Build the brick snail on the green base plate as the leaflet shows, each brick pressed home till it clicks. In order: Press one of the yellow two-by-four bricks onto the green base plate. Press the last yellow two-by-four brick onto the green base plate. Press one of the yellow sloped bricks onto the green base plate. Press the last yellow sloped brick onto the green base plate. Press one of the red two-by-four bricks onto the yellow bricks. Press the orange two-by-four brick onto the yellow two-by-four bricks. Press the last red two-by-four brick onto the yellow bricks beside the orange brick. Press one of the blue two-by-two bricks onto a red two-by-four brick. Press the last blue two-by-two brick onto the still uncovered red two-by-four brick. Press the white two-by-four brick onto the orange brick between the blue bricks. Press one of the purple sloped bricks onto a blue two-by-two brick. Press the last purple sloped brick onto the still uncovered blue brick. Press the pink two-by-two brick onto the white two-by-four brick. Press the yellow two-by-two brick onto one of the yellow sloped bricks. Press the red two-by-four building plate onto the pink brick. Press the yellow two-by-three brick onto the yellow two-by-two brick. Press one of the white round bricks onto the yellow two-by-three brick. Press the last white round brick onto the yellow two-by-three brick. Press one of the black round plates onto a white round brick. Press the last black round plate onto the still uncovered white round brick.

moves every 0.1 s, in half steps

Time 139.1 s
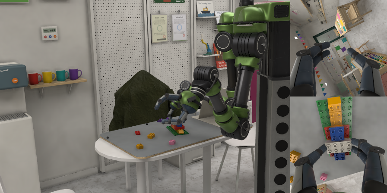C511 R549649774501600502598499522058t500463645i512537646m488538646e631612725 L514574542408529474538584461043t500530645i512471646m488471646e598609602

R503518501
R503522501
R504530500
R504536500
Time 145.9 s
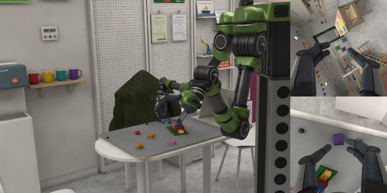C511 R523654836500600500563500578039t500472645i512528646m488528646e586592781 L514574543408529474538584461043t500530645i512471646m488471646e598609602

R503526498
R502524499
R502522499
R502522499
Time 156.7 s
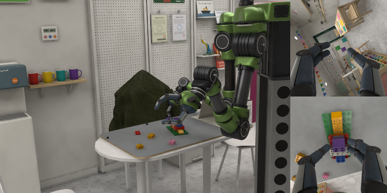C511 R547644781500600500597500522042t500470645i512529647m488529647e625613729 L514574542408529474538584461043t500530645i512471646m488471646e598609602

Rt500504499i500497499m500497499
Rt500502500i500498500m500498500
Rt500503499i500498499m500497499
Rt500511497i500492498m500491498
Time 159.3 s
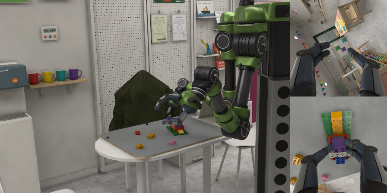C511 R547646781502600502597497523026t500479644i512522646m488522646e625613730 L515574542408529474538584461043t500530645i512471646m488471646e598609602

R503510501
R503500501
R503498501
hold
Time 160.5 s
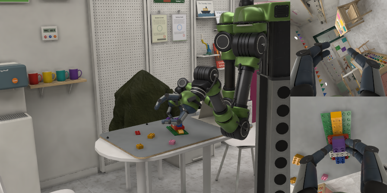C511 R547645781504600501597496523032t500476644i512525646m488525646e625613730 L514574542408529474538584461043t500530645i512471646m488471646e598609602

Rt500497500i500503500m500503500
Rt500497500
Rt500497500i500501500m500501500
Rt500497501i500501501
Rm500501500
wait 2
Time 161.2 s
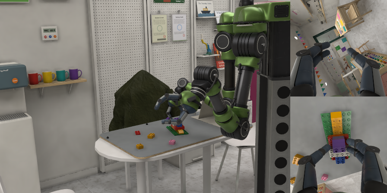C511 R547645781503600501597496523040t500471645i512528647m488528646e625613730 L514574542408529474538584461043t500530645i512471646m488471646e598609602

R500476507500496500500t500499500i500501499m500502500
R499456514500486500500
R498448524500462500500i500501500
R498456532500438500500t500499500
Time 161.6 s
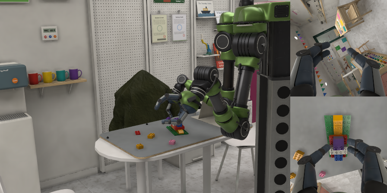C511 R547639784503600502594496534042t500470645i512529646m488530646e622613733 L514574542408529474538584461043t500530645i512471646m488471646e598609602

R498464539501422502500
R496470544503416505500
R498476550513422518500
R499480552522432533500
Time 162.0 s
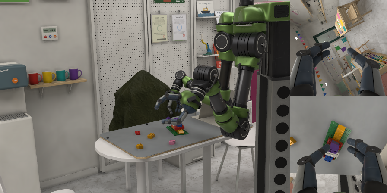C511 R546635791496600506569498572043t500469645i512529647m488530646e614613741 L514574543408529474538584461043t500530645i512471646m488471646e598609602

R500484554534438540500
R500486554543442540500
R499490552552442532500
R497494549558442523500
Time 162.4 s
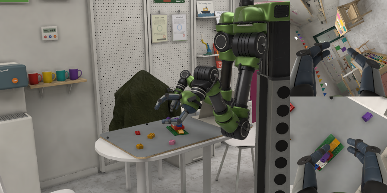C511 R545633800470592524543490590043t500469645i512529647m488530646e616613740 L514574542408529474538584461043t500530645i512471646m488471646e598609602

R496496544563440511500
R498496539565440503500
R497498534566440493500
R498498532564440487500
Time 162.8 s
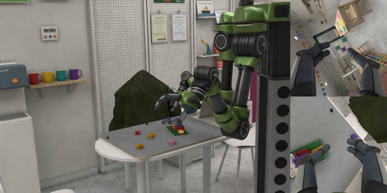C511 R544632807457579543512457590043t500469645i512529647m488530646e619613736 L514574543408529474538584461043t500530645i512471646m488471646e598609602

R499498529563438481500
R499500529560438475500
R499500526556438469500
R499500526553438463500
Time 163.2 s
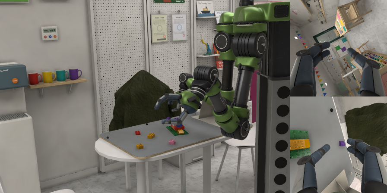C511 R543632812451570552475431568043t500469645i512529647m488530646e619613735 L514574542408529474538584461043t500530645i512471646m488471646e598609602

R499500526550436458500
R498500527546436456500
R498500527541436452500
R498498527534436449500
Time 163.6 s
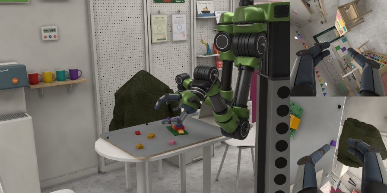C511 R543632817449569551438429534043t500469645i512529647m488530646e617613737 L514574542408529474538584461043t500530645i512471646m488471646e598609602

R497498530529436443500
R495500531522436440500
R495498534516438437500
R494500536508440437500
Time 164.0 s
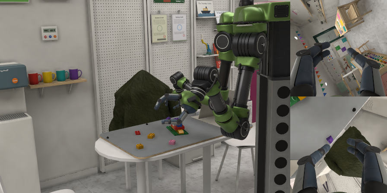C511 R542632822457579543412453498043t500469645i512529647m488530646e611612742 L514574543408529474538584461043t500530645i512471646m488471646e598609602

R493500539501440436500
R494502544491442435500
R492504549482444436500
R493508554473446439500
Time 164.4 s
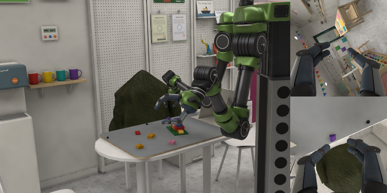C511 R541634829476593527406485469043t500469645i512529647m488530646e600609752 L514574543408529474538584461043t500530645i512471646m488471646e598609602

R490512557460448445500
R490516557455450452500
R493518554465440465500
R496522547480428479500
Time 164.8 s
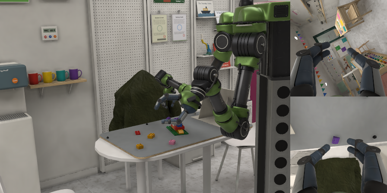C511 R539637837497600501418498442043t500469645i512529647m488530646e587600766 L514574543408529474538584461043t500530645i512471646m488471646e598609602

R497528542494418490500
R498532536501412497500
R498536532503410501500
R499540526501408502500
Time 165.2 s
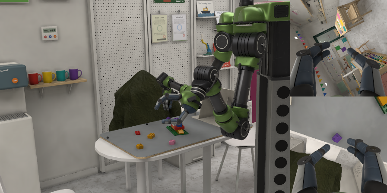C511 R539642843501600498455499410043t500469645i512529647m488530646e589601767 L514574543408529474538584461043t500530645i512471646m488471646e598609602

R498544520502408503500
R499546514502410503500
R501544509504420502500
R500536504504432502500
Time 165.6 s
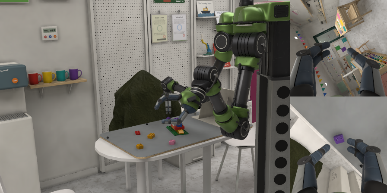C511 R539650846501600499503499400043t500469645i512529647m488530646e594603764 L514574543408529474538584461043t500530645i512471646m488471646e598609602

R501524502502456503500
R500512500502476503500
hold
hold
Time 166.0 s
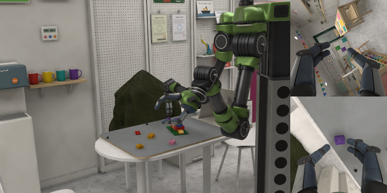C511 R538652846500600500518500402043t500469645i512529647m488530646e596605763 L514574543408529474538584461043t500530645i512471646m488471646e598609602

R502498499
hold
R503504498
R506516494
R508528493
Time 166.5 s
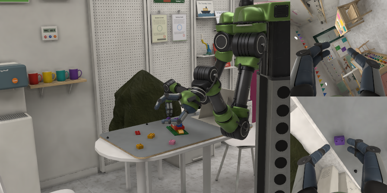C511 R539654846500600500518500402043t500469645i512529647m488530646e597605762 L514574543408529474538584461043t500530645i512471646m488471646e598609602

R506538494
R503540498
R502536499
R502524499
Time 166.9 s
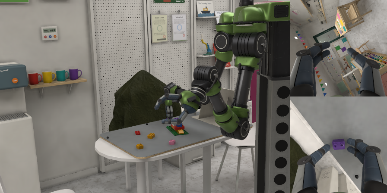C511 R539660845500600500518500402043t500469645i512529647m488530646e597605762 L514574543408529474538584461043t500530645i512471646m488471646e598609602

hold
R502504499500502500500
hold
hold
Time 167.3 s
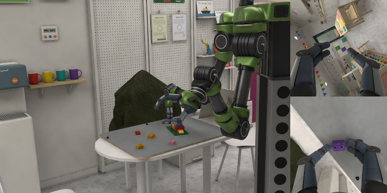C511 R539661845500600500517500401043t500469645i512529647m488530646e597605762 L514574543408529474538584461043t500530645i512471646m488471646e598609602

hold
Rt500504500i500495500m500496500
Rt500512500i500488500m500489500
Ri500489500m500489500
Rt500502499i500497499m500498500
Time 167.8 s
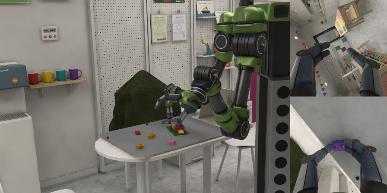C511 R539661845500600500517500401028t500477646i512522647m488523647e597605762 L514574543408529474538584461043t500530645i512471646m488471646e598609602

Rt500507497i500494497m500495498
Rt500513495i500489496m500491497
R502496499t500517494i500487496m500488496
R503474498500506500500
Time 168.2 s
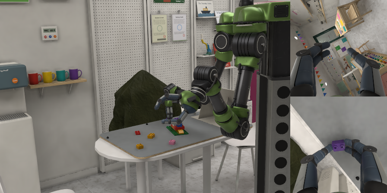C511 R539661845500600500517500401026t500478644i512521646m488522646e597605762 L514574543408529474538584461043t500530645i512471646m488471646e598609602

R502452496500516500500i500487496m500488497
R502438492500538500500i500486496m500488496
R503436486500562500500
R505438481500580500500
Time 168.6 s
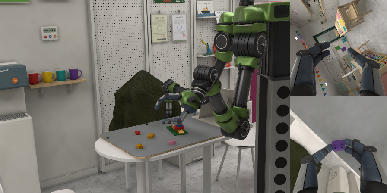C511 R539652844500600500494500400026t500478644i512521646m488522646e596605762 L514574543408529474538584461043t500530645i512471646m488471646e598609602

R504440476500588500500
R505442469498592501500
R506446464497592499500
R507450458499592498500
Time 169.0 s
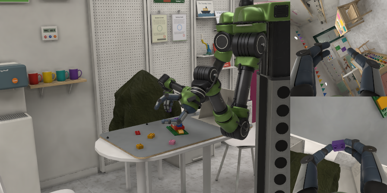C511 R540643839499600499446499416026t500478644i512521646m488522646e592603764 L514574543408529474538584461043t500530645i512471646m488471646e598609602

R507456454501590502500
R510462447512580512500
R512466439524568525500
R516472434534558538500
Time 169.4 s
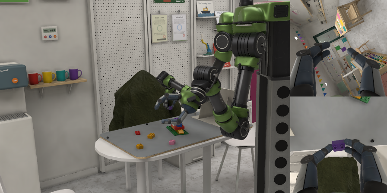C511 R541637830491599510415498447026t500478644i512521646m488522646e591604761 L514574543408529474538584461043t500530645i512471646m488471646e598609602

R517476431538554547500
R517480431534554556500
R514486435526554562500
R514490442513556564500
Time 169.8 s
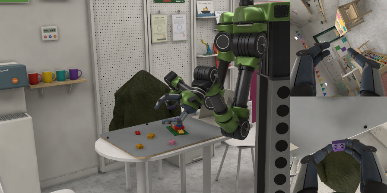C511 R543633820468589534407477473026t500478644i512521646m488522646e604611747 L514574542408529474538584461043t500530645i512471646m488471646e598609602

R513494448504558565500
R511496453495560566500
R512498458487562564500
R511498461479562562500
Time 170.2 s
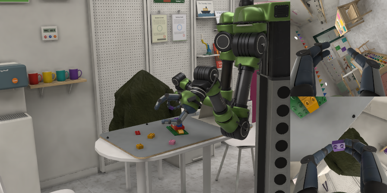C511 R544633812452575546417444505026t500478644i512521646m488522646e616613737 L514574542408529474538584461043t500530645i512471646m488471646e598609602

R509498464471562560500
R508498467463564555500
R507498470458564551500
R507500470454564547500
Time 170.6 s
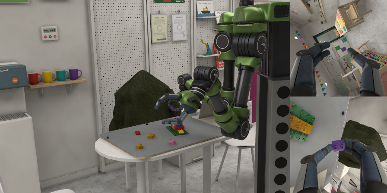C511 R545632807447568551447427543026t500478644i512521646m488522646e622613732 L514574542408529474538584461043t500530645i512471646m488471646e598609602

R507498470451564543500
R507500470447562539500
R507498470444562534500
R506498468440560529500
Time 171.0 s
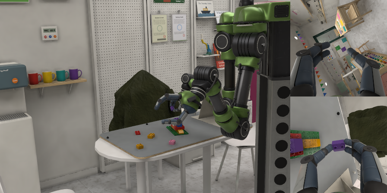C511 R546632802450572548484437576026t500479644i512521646m488522646e625613729 L514574542408529474538584461043t500530645i512471646m488471646e598609602

R505498466437560524500
R506500464436560518500
R507500461433560510500
R506500456433558501500
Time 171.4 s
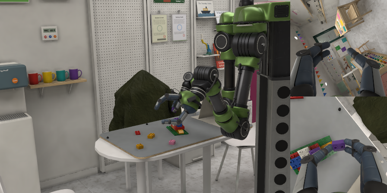C511 R546632795458583536518469593026t500479644i512521646m488522646e624613729 L514574542408529474538584461043t500530645i512471646m488471646e598609602

R508500451433558494500
R508500444438558482500
R508502437443556471500
R506504433450556460500
